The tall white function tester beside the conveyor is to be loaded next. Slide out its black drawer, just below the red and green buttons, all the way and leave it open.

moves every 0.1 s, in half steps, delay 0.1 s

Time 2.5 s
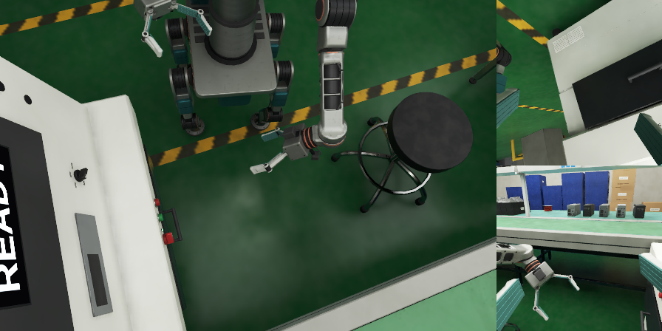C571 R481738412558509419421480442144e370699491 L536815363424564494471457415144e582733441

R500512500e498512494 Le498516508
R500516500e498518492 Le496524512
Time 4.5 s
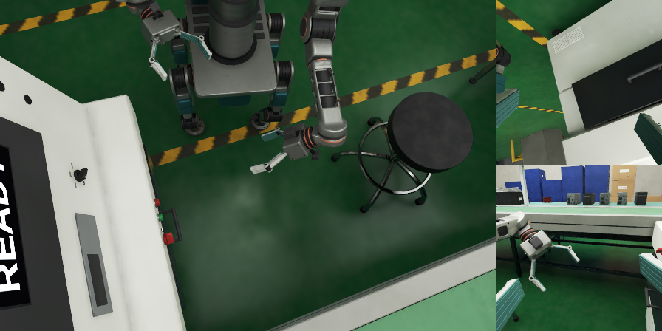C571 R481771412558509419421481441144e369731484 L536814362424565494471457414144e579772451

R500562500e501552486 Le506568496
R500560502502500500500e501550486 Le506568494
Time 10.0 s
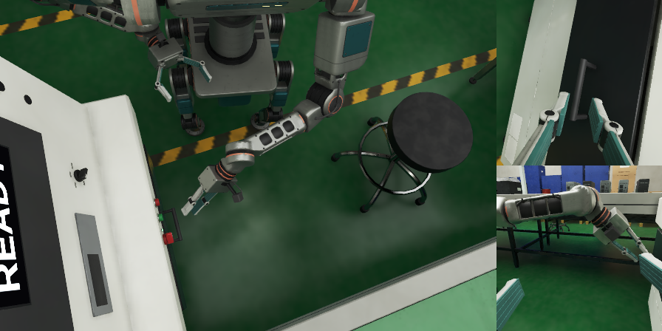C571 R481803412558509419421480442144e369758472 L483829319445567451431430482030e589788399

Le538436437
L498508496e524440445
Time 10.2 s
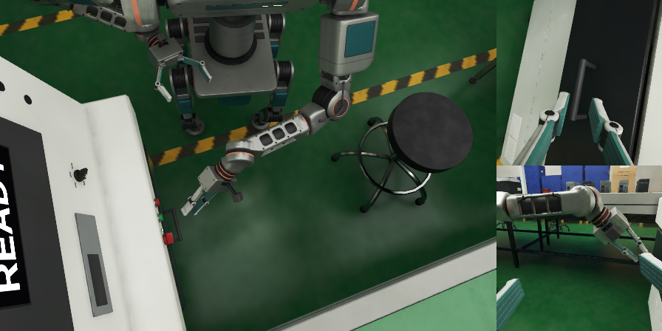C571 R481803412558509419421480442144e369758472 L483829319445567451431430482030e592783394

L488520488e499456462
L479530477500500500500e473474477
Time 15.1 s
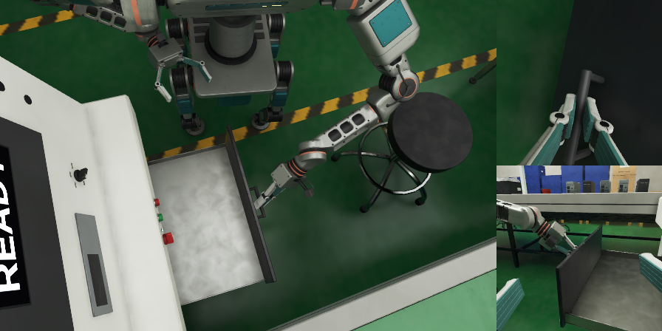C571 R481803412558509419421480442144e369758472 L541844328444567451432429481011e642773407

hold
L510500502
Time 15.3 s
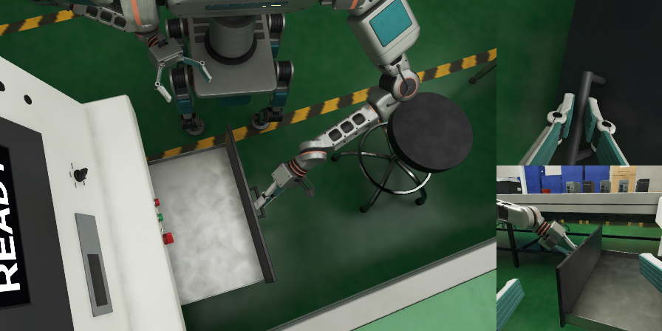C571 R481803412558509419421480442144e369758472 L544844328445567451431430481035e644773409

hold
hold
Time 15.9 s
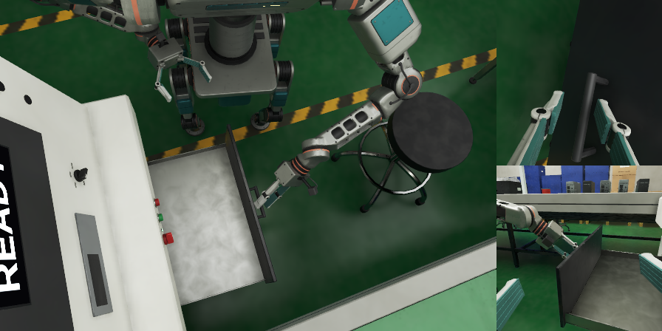C571 R481803412558509419421480442144e369758472 L545842329445567450431430481045e645772410

L550440544500500500526
L552436548
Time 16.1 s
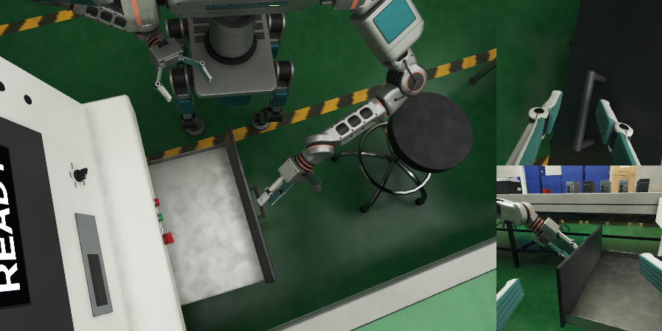C571 R481803412558509419421480442144e369758472 L549838332445567450431430481070e650770413

L548440546502500500520e561454534
L539452535e547458528
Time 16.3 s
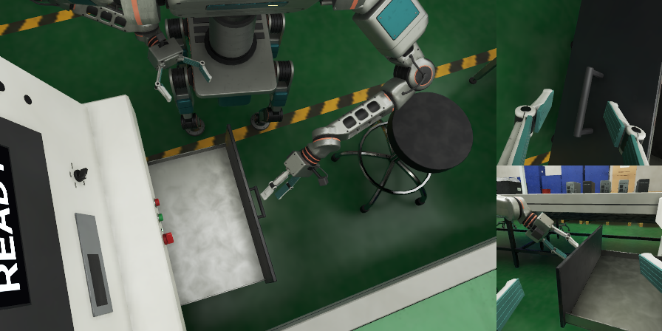C571 R481803412558509419421480442144e369758472 L553833336445567450431430481084e655767416

L527464525e533468519
L515480515e520480511
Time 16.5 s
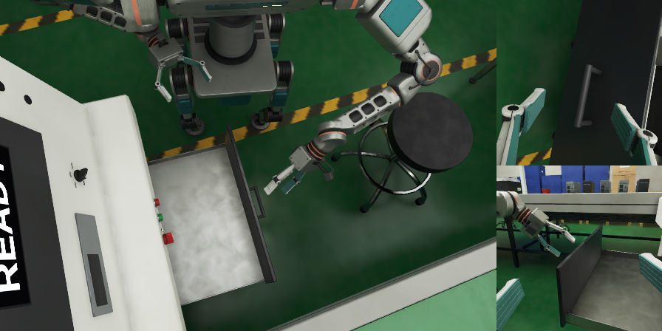C571 R481803412558508419421480442144e369758472 L555830338445568450431430481090e658764418

hold
hold
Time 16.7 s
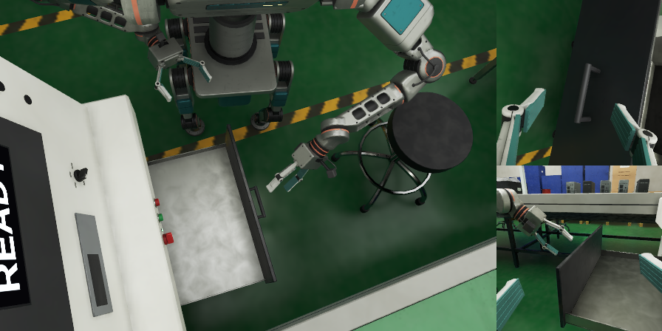C571 R481803412558509419421480442144e369758472 L556829339445568451431430480090e659763418

hold
L500498500
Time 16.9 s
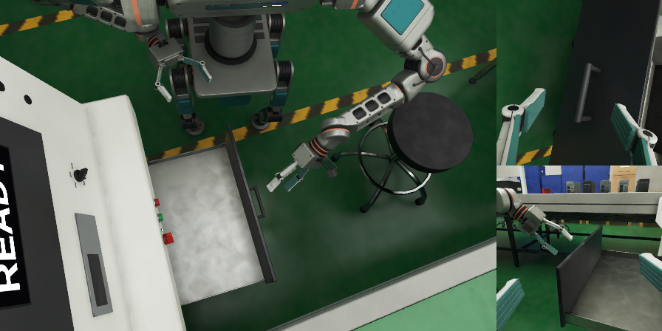C571 R481803412558509419421480442144e369758472 L556829339445568451431430480090e659763418

hold
hold
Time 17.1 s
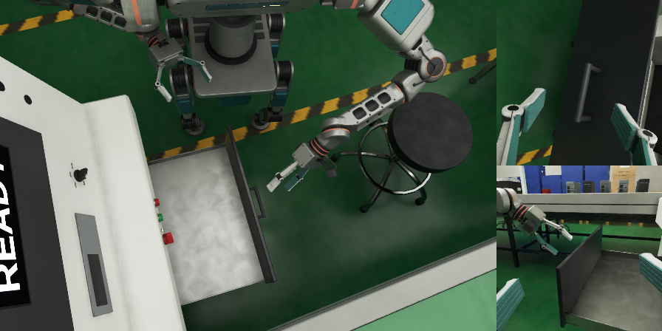C571 R481803412558509419421480442144e369758472 L556829339445568451431430480090e659763418

hold
hold
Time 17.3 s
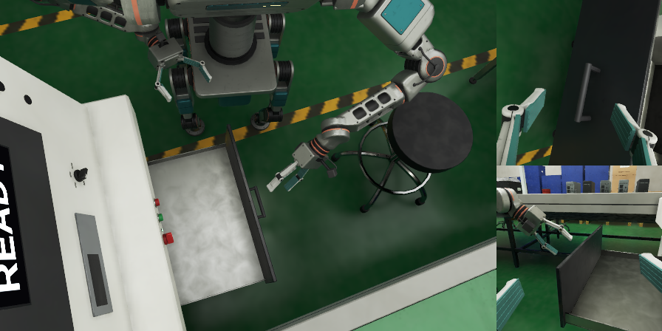C571 R481803412558509419421480442144e369758472 L556829339445568451431430481090e659762418

hold
hold
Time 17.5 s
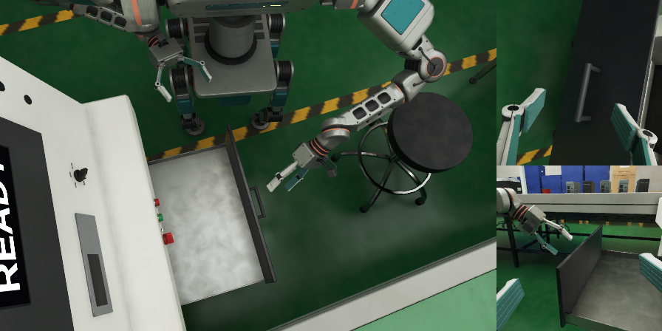C571 R481803412558509419421480442144e369758472 L556829339445568451431430481090e659762418

done
